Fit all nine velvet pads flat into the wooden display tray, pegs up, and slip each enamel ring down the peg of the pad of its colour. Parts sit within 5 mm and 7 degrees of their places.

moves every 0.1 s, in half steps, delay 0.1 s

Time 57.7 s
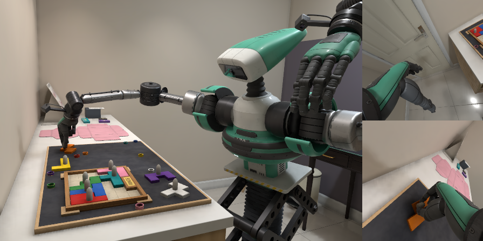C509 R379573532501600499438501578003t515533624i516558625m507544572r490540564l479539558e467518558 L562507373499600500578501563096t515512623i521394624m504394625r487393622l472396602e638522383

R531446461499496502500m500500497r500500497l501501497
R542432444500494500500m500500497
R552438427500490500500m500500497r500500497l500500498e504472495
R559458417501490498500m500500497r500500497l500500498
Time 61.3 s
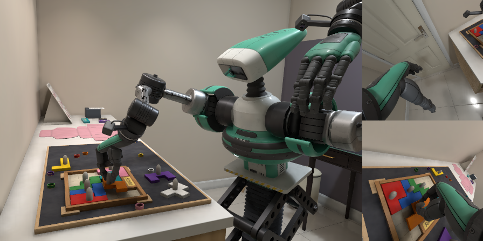C509 R454568431500600503414498551003t517533624i516558625m507545563r490543556l478541551e474509501 L562507372499600500578501563096t515512623i521394624m504394625r487393622l472396602e638522383

R500512500
R500514500
R499512502
R498508504
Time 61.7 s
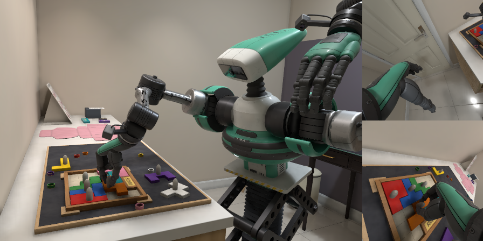C509 R454571431500600503414498551003t517533624i517558625m507545563r490543556l478541551e473510500 L562507372499600500578501563096t515512623i521394624m504394625r487393622l472396602e638522383

R499506502
R500504500
R500504500
hold
hold
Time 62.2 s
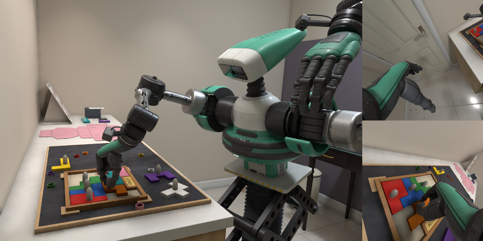C509 R453572431500600503414498551003t516533624i517558625m507545563r490543556l478541551e473511500 L562507373499600500578501563096t515512623i521394624m504394625r487393622l472396602e638522383

R500502500t500505499i500495499
Rt501500500i500499500
R500500500t500499500i500501500
Rt500498500i500502500
R502496501t500498500i500502500
R503492503t500497500i500503500
R509480510t500497500i500504500e501482507
R519468522i500504500m500499504r500498504l500500502e503462519
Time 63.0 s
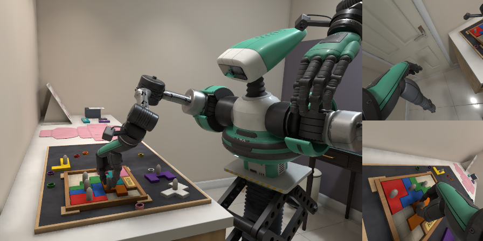C509 R454571431500600503414498551008t516530624i516561626m507545563r490543556l478541551e473510501 L562507372499600500578501563096t515512623i521394624m504394625r487393622l472396602e638522383

R537454540t499499500i499503500m500499506r500499503l500499503e509434535
R555454559498502499500i499502500r500498507l501498506e505432553
R568464574497502501500r500500504e507434558
R576486584498502499500m500500502r500500504l500500503e505448562
